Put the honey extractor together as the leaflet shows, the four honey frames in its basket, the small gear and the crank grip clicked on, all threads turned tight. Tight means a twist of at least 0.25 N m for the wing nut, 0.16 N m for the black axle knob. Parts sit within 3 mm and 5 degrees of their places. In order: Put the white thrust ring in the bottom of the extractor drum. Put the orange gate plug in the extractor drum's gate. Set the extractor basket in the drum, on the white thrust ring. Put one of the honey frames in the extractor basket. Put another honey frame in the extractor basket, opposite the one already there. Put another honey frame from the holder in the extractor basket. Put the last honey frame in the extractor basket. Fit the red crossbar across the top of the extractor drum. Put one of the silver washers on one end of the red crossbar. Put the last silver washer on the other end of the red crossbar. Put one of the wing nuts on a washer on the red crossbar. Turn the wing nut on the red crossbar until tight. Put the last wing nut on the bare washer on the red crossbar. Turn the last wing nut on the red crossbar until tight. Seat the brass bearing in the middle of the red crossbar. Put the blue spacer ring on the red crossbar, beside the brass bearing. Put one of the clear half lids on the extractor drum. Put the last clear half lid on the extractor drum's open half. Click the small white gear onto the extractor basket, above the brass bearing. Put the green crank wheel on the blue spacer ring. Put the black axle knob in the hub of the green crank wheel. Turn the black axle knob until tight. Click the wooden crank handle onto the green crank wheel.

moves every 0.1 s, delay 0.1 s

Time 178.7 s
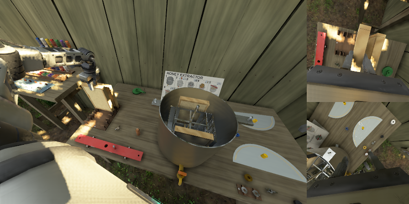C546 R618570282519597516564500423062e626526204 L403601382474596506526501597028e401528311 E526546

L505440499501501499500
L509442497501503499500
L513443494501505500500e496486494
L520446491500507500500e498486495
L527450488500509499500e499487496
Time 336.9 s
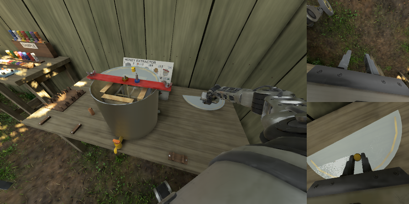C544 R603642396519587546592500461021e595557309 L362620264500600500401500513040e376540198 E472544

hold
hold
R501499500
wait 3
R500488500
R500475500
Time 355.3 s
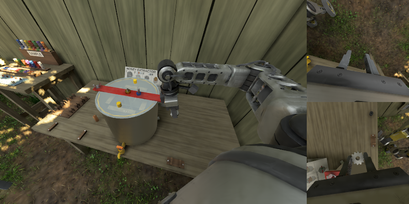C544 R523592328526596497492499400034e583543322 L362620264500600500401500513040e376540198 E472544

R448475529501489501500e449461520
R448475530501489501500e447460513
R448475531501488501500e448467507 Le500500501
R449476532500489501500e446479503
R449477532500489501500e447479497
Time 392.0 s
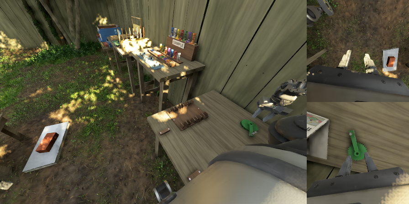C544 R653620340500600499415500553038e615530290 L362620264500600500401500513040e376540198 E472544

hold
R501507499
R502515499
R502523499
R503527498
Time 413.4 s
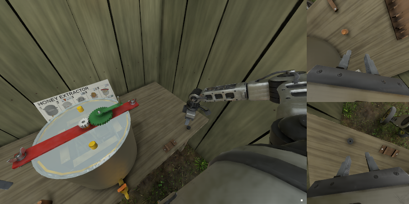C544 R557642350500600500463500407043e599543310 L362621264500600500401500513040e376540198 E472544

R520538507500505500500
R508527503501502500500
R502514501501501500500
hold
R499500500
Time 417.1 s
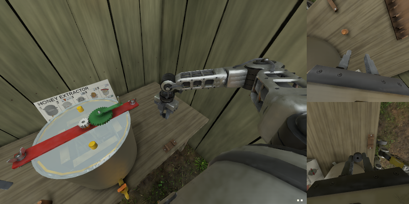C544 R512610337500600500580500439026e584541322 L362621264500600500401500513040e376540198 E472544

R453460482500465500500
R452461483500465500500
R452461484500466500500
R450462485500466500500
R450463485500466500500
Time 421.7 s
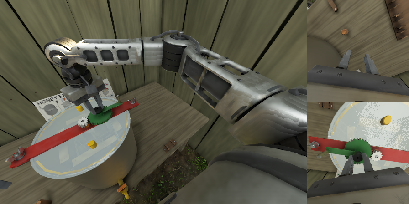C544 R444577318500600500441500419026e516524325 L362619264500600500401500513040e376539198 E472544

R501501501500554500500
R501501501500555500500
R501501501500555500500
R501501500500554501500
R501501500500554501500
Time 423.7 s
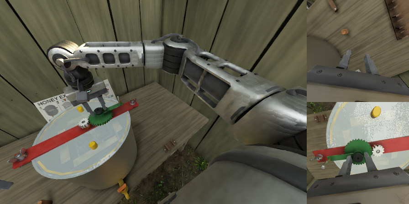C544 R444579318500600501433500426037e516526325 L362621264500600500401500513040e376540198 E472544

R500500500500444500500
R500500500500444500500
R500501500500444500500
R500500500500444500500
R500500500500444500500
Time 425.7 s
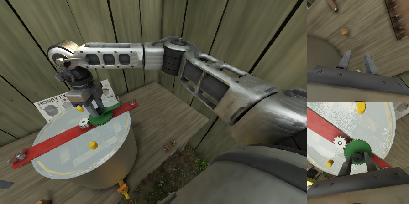C544 R444579318500600500506500600037e516528325 L362621264500600500401500513040e376540198 E472544

R500500500500523500480
R500500500500546500500
R500500500500555500500
R500500501500556500500
R500500501500556500500
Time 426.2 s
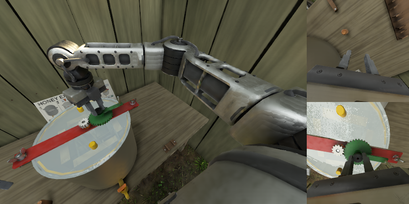C544 R444579318500600500556500583027e516528325 L362621264500600500401500513040e376540198 E472544

R500500500500556500500
R500500500500556500500
R500500500500556500500
R500500500500556500500
R500500500500556500500
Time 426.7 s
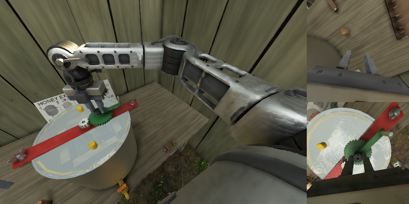C544 R444579318500600500600500494027e516528325 L362621264500600500401500513040e376540198 E472544

R500500500500557500500
R500500500500557500500
R500500500500556500500
R500500500500556501500
R500500500500556501500
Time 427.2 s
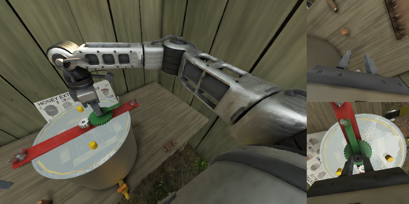C544 R444579318500600500545500411027e516527325 L362621264500600500401500513040e376540199 E472544

R500500500500556500500
R500500500500556500500
R500500500500556500500
R500500500500556500500
R500500500500556500500
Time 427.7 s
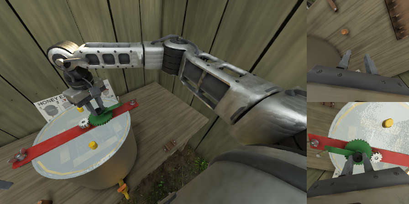C544 R444579318500600500446500416027e516527325 L362621264500600500401500513040e376540198 E472544

R500500500500556500500
R500500500500556500500
R500500500500556500500
R500500500500556500500
R500500500500556500500
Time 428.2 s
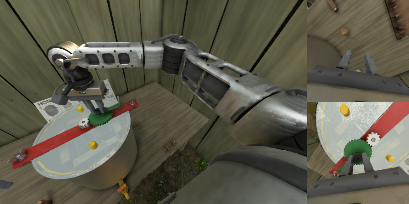C544 R444579318500600500400500503027e516527325 L362621264500600500401500513040e376540198 E472544

R500500500500556500500
R500500500500556500500
R500500500500549500510
R500500500500511500500
R500500500500469500500
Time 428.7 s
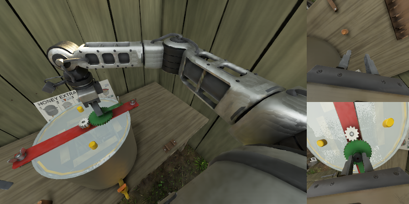C544 R444579318500600500448500585032e516526325 L362621264500600500401500513040e376540198 E472544

R500500500500448500500
R500500500500444500500
R500500500500444500500
R500500500500444500500
R500500500500444500500
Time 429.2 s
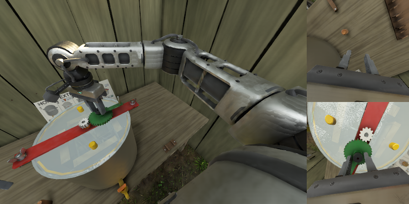C544 R444579318500600500402500521037e516527325 L362621264500600500401500513040e376540198 E472544

R500500500500444500500
R500501500500444500500
R500501500500444500500
R500500500500444500500
R500500500500444500500
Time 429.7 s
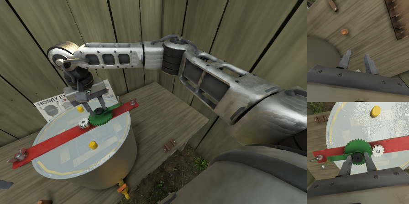C544 R444579318500600500432500427037e516527325 L362621264500600500401500513040e376540198 E472544

R500500500500444500500
R500500500500444500500
R500500500500444500500
R500500500500444500500
R500500500500444500500
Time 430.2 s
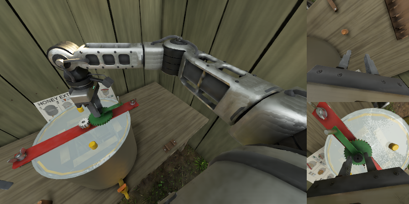C544 R444579318500600500529500404037e516528325 L362621264500600500401500513040e376540198 E472544

R500500500500444500500
R500500500500444500500
R500500500500444500500
R500500500500444500500
R500500500500445500500
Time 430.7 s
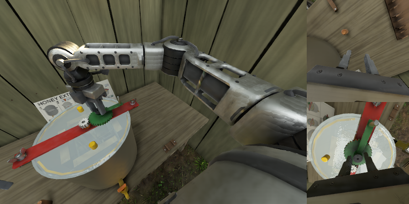C544 R444579318500600500597500476037e516528325 L362621264500600500401500513040e376540198 E472544

R500500500500445500500
R500500500500444500500
R500500501501444500500
R500500501501444500500
R500500500500444499500
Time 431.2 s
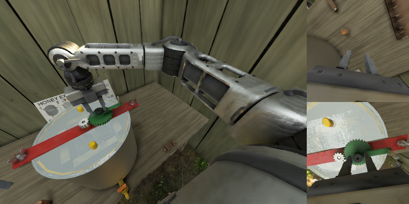C544 R444579318499600500571500571037e516528325 L362621264500600500401500513040e376540198 E472544

R500499500500448499500
R500500500500467500500
R500500500
R500500500500498500500
hold
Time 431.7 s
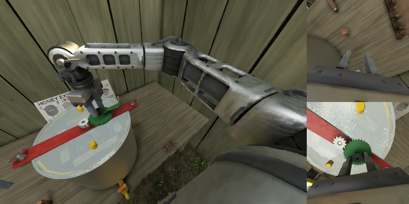C544 R444579318500600500508500600037e516528325 L362621264500600500401500513040e376540198 E472544

hold
R500500500500523500480
R500500500500546500500
R500500500500555500500
R500500500500556500500
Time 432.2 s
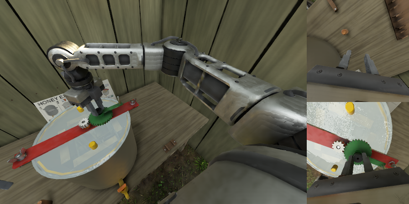C544 R444579318500600500539500592026e516528325 L362621264500600500401500513040e376540199 E472544

R501500500500556500500
R501500500500556500500
R501500500500556500500
R500500500500556500500
R500500500500556500500
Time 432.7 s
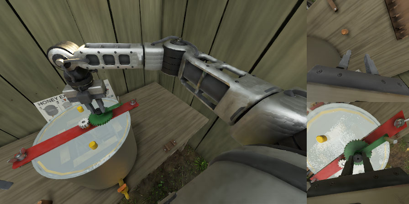C544 R444579318500600500599500514026e516528325 L362621264500600500401500513040e376540198 E472544

R500500500500556501500
R500500500500556501500
R500500500500556500500
R500500500500557500500
R500500500500556501500
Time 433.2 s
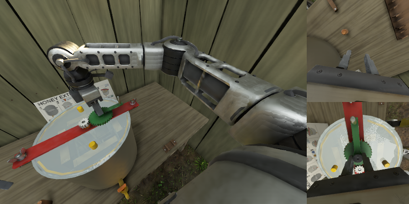C544 R444579318500600500563500422026e516528325 L362621264500600500401500513040e376540199 E472544

R500500500500556500500
R500500500500556500500
R500500500501556500500
R500500500500556500500
R500500500500556500500
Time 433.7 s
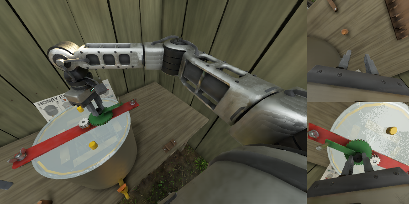C544 R444579318500600500465500406026e516528325 L362621264500600500401500513040e376540198 E472544

R500500500500556500500
R500500500500556500500
R500500500500556500500
R500500500500556500500
R500500500500556500500e501496500
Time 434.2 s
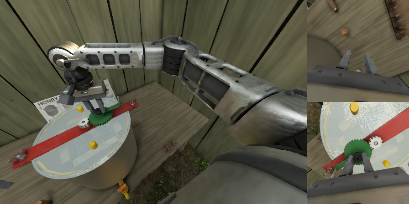C544 R444579318500600500402500483026e516527325 L362621264500600500401500513040e376540198 E472544

R500500500500556500500
R500500500500556500500
R500500500500556500500
R500500500500549500511
R500500500500511500500
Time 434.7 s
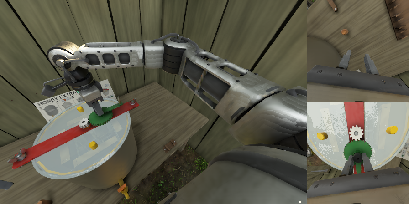C544 R444579318500600500435500576026e516526325 L362621264500600500401500513040e376540198 E472544

R500500500500469500500
R500500500500448500500
R500500500500444500500
R500500500500444500500
R500500500500444500500
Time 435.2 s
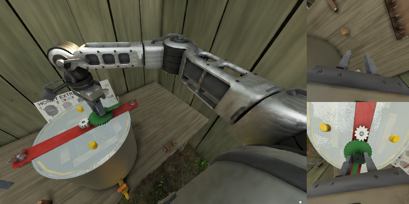C544 R444579318500600500409500541037e516527325 L362621264500600500401500513040e376540198 E472544

R500500500500444500500
R500500500500444500500
R500500500501444500500
R500500500501444500500
R500500500500444500500
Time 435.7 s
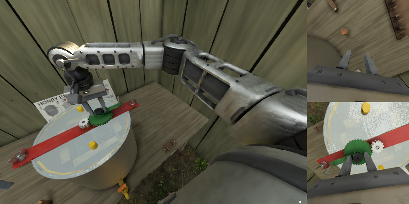C544 R444579318500600500418500442037e516527325 L362621264500600500401500513040e376540198 E472544

R500501500500444500500
R500501500500444500500
R500500500500444500500
R500500500500444500500
R500500500500444500500
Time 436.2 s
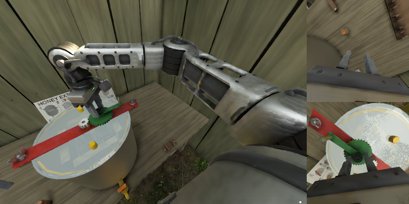C544 R444579318500600500508500400037e516528325 L362621264500600500401500513040e376540198 E472544

R500500500500444500500
R500500500500444500500
R500500500500444500500
R500500500501444500500
R500500500501444500500
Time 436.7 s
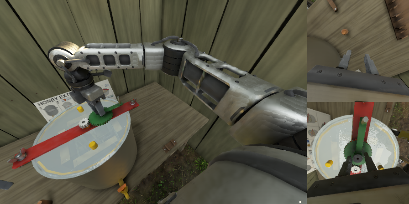C544 R444579318500600500590500456037e516528325 L362621264500600500401500513040e376540198 E472544

R500500500500444500500
R500499500500444499500
R500500500500445499500
R500500500500444500500
R500500500500444500500
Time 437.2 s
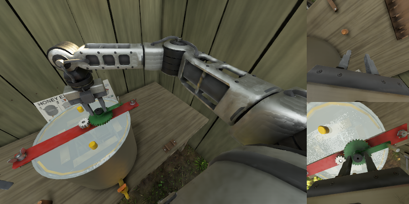C544 R444579317500600500584500555037e516528325 L362621264500600500401500513040e376540198 E472544

R500500501500444500500
R500500500500448500500
R500500500500467500500
hold
hold
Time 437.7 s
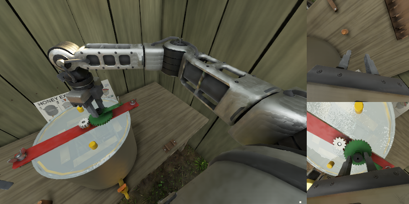C544 R444579318500600500509500600037e516528325 L362621264500600500401500513040e376540198 E472544

R500500500500500500500
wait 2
R500500500500523500480
R500500500500546500500
R500500500500555500500
R500500500500556500500
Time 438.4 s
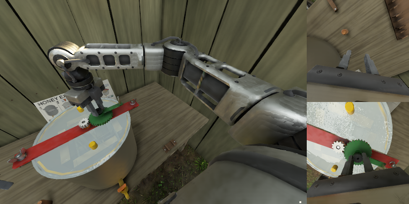C544 R444579318500600500539500592026e516528325 L362621264500600500401500513040e376540199 E472544

R500500500500556500500
R500500500500556500500
R500500500500556500500
R500500500500556500500
R500500500500556500500
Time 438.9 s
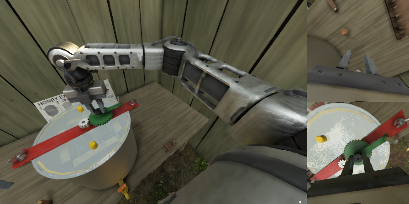C544 R444579318500600500599500514026e516528325 L362621264500600500401500513040e376540198 E472544

R500500500500556500500
R500500500500556500500
R500500500500556500500
R500500500500556500500
R500500500500556501500
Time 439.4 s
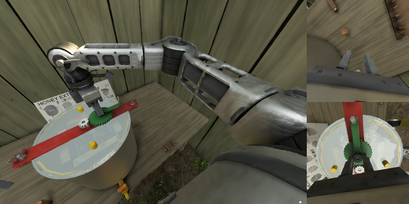C544 R444579318500600500562500422026e516528325 L362621264500600500401500513040e376540198 E472544

R500500500500556501500
R500500500500556500500
R500500500500556500500
R500500500500556500500
R500500500500556500500
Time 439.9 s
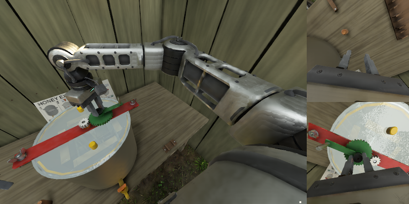C544 R444579318500600500465500406026e516528325 L362621264500600500401500513040e376540198 E472544

R500500500500556500500
R500500500500556500500
R500500500500556500500
R500500500500556500500
R500500500500556500500
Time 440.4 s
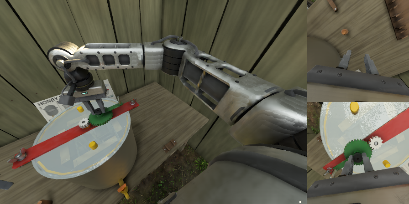C544 R444579318500600500402500482026e516527325 L362621264500600500401500513040e376540199 E472544

R500500500500557500500
R500500500500556500500
R500500500500556500500
R500500500500549500510
R500500500500512500500
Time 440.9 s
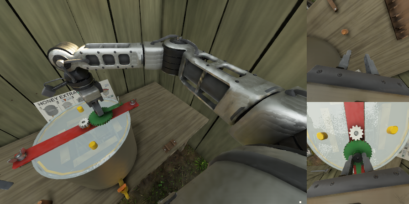C544 R444580318500600500435500576026e516527325 L362621264500600500401500513040e376540198 E472544

R500500500500471500500
R500500500500451500500
R500500500500448500500
R500500500500448500500
R500500500500448500500
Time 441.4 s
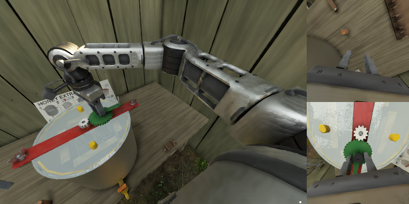C544 R444579318500600500415500553036e516527325 L362621264500600500401500513040e376540198 E472544

R500500500500448500500
R500500500500447500500
R500500500500447500500
R500500500500448500500
R500500500500448500500
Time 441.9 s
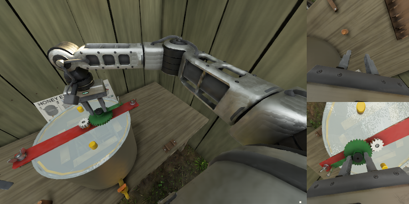C544 R444579318500600500413500452036e516528325 L362621264500600500401500513040e376540198 E472544

R500500500500448500500
R500500500500448500500
R500500500500448500500
R500500500500447500500
R500500500500447500500
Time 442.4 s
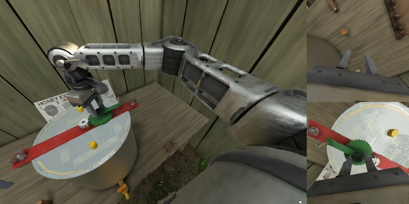C544 R444580318500600500490500401036e516528325 L362621264500600500401500513040e376540198 E472544

R500500500500448500500
R500500500500448500500
R500500500500448500500
R500500500500448500500
R500500500500448500500
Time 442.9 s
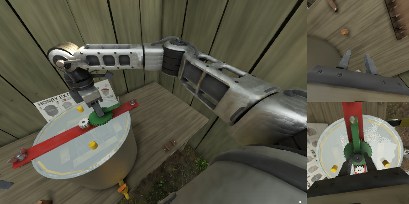C544 R444580318500600500576500435036e516528325 L362621264500600500401500513040e376540198 E472544

R500500500500447500500
R500500500500447500500
R500500500500448500500
R500500500500448500500
R500500500500451500500
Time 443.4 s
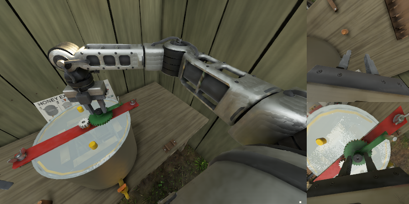C544 R444580318500600500596500526036e516528325 L362621264500600500401500513040e376540198 E472544

R500500500500469500500
hold
hold
hold
R500500500500500500463
hold
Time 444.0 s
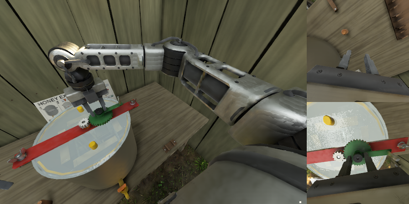C544 R444580318500600500574500567036e516529325 L362621264500600500401500513040e376540198 E472544

hold
hold
R500500500500511500500
R500500500500530500500
R500500500500543500500
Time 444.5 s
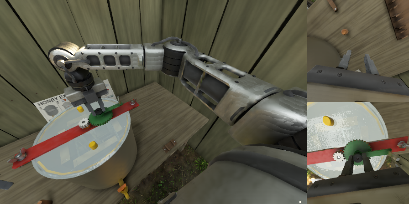C544 R444580318500600500578500563026e516528325 L362621264500600500401500513040e376540198 E472544

R500500500500548500500
R500500500500549500500
R500500500500548500500
R500500500500548500500
R500500500500549500500
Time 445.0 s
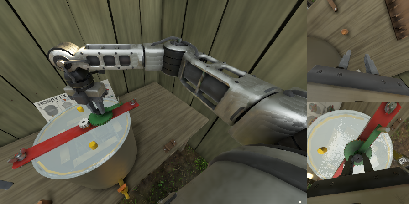C544 R444580318500600500598500483026e516528325 L362621264500600500401500513040e376540198 E472544

R500500500500549500500
R500500500500548500500
R500500500500548500500
R500500500500549500500
R500500500500544500500
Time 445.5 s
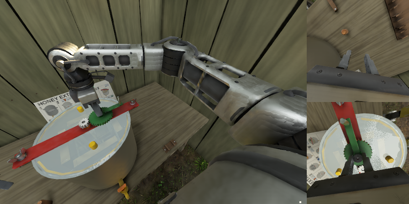C544 R444580318500600501548500412026e516528325 L362621264500600500401500513040e376540198 E472544

R501500500500535500500
R501500500500528501500
R500500500500526500500
R500500500500526500500
R500500500500526500500
